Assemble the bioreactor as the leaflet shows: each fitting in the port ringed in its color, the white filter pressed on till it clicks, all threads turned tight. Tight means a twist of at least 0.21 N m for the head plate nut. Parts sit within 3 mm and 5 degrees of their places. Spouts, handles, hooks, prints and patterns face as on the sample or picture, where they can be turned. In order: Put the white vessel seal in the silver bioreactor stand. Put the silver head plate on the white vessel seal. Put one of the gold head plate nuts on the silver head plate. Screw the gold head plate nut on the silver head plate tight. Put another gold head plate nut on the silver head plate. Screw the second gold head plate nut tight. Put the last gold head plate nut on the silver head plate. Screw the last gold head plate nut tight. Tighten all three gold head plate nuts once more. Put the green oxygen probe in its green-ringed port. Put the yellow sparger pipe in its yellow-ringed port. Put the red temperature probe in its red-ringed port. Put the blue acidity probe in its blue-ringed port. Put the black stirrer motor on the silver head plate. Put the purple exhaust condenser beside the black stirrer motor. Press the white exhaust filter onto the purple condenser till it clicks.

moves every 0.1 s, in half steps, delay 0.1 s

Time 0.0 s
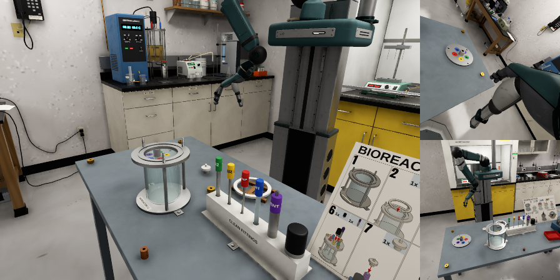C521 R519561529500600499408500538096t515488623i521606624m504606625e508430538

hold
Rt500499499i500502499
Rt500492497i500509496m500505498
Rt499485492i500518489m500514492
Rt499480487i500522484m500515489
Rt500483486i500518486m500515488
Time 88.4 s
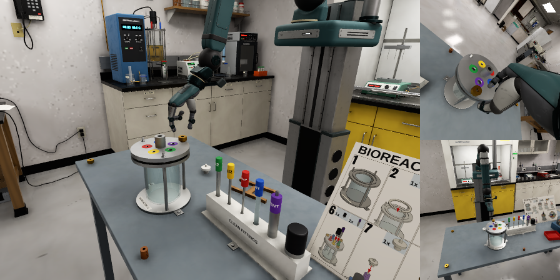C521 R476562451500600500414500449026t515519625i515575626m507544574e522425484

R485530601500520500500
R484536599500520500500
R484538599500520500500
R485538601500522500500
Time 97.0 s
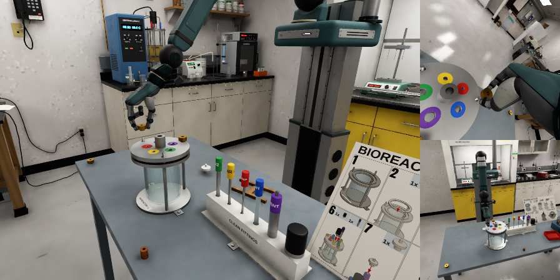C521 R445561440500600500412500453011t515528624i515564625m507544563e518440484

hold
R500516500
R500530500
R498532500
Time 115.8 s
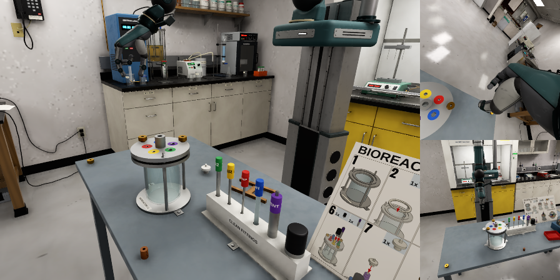C521 R434520452499600500408499460021t515521624i515572625m506543574e518410494

B531498435
B533498428
R498500502 B534498428
B533498430
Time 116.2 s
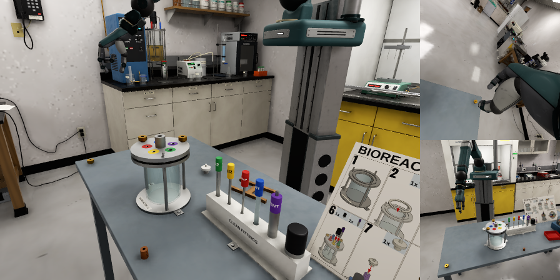C521 R411521479499600500403499477021t515521624i515572625m506543574e503410505

B530498435
B527498443
R502498500 B522499453
B516499466
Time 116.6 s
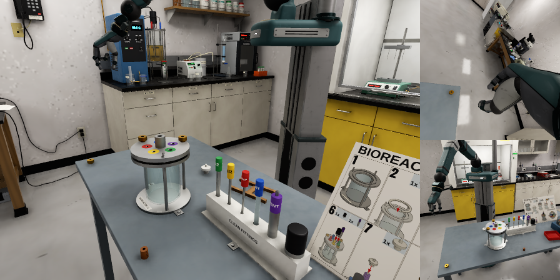C521 R391521518500600500400500499021t515521624i515572625m506543574e486410524

R502500498 B510499479
R504498498
R504498498
hold
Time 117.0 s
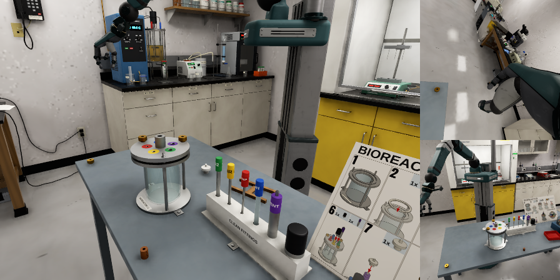C521 R387521527500600500400500504021t515521624i515572625m506543574e483410527

hold
hold
hold
hold
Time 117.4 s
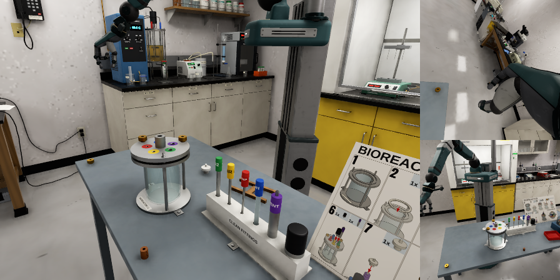C521 R387521527500600500400500503021t515521624i515572625m506543574e483410527

hold
R500504500
R500512500e500512500
R500520500e502522500
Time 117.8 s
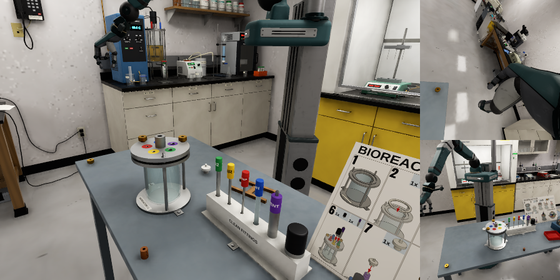C521 R387521527500600500400500503021t515521624i515572625m506543574e483411527

R500528500e502530500
R500538500e500538500
R500548500e498546500
R500554500e496550501
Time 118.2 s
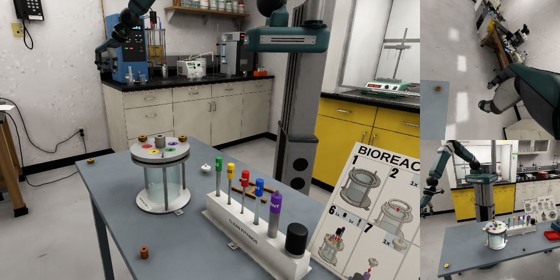C521 R388527527500600500400500503021t515521624i515572625m506543574e483417527

R500550500e496548501
R500544500e498542500
R500536500e500538500
R500538500e500538500
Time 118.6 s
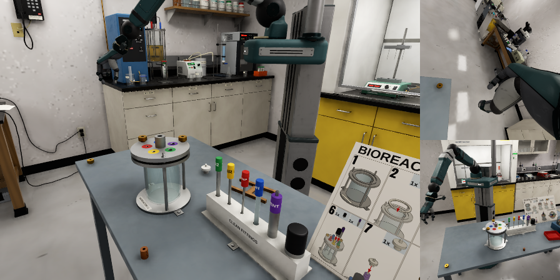C521 R387539527500600500400500503021t515521624i515572625m506543574e482427527

R500538500e500538500
R500536500e500538500
R500536502e502538500
R500538502e500540500
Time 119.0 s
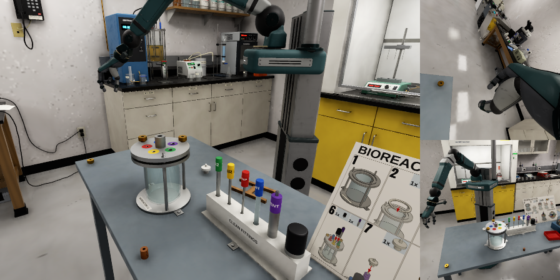C521 R387547527500600500400500503021t515521624i515572625m506543574e482436527

R500538500e500540500
R500540500e500540500
R500542500e500542500
R500542500e500542500
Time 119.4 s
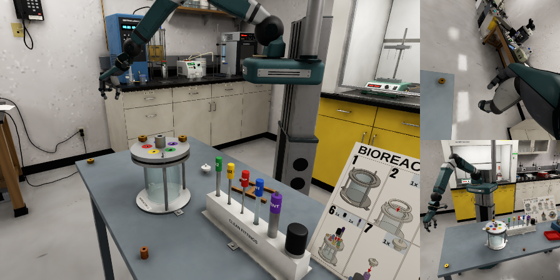C521 R387556527500600500400500503021t515521624i515572625m506543574e483445527

R500540500e500540500
R500538500e500538500
R500536500e500538500
R500540500e500540500
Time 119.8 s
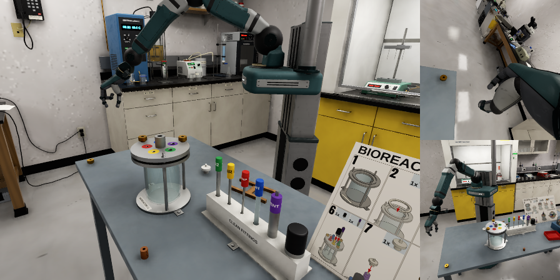C521 R387565527500600500400500503021t515521624i515572625m506543574e482454527

R500540500e500540500
R500540500e500538500
R502534500e502536500
R502528500e504534499
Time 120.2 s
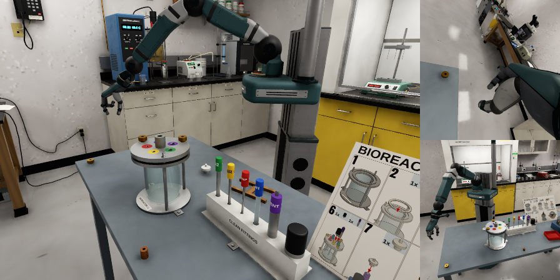C521 R387573527500600500400500503021t515521624i515572625m506543574e482462527

R500520500e504526499
R500512500e502514500
hold
hold
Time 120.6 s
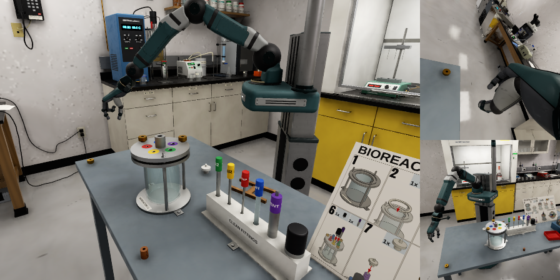C521 R387578527499600500400499503021t515521624i515572625m506543574e483468527

hold
hold
R500484500t500497500i500503500
R498472496
R487486473500496500500
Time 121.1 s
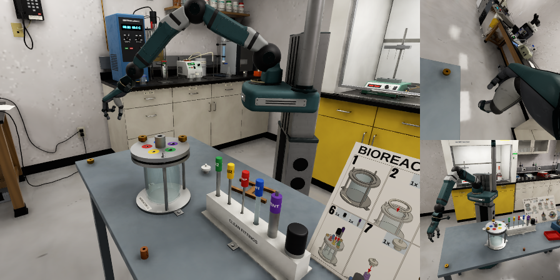C521 R387577527500600500400500503022t515521624i515572625m506543574e484467527

R471512449500492500500
R466538438500490500500
R466554436500490500500
R466560438500490500500
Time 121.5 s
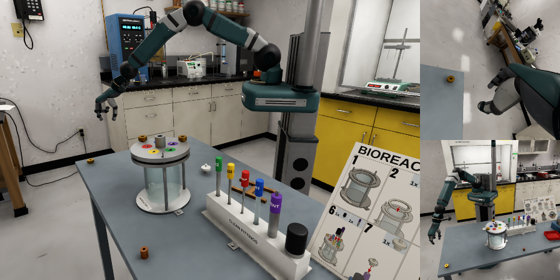C521 R382578518500600500400500498025t515519624i515574625m506543574e481472523

R466560436500490500500
R467562434500490500500
R470562437500492502500
R473562445498494502500
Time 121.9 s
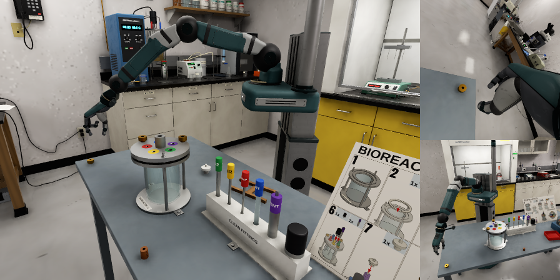C521 R375592504501600500400501491025t515519624i515574625m506543574e475488517

R476560457500494502500
R487550473
R495538489
R498518496
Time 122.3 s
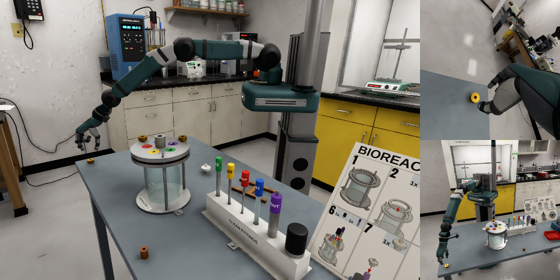C521 R370605495500600500401500486025t515519624i515574625m506543574e472507513

R500506498500500500500
hold
hold
hold
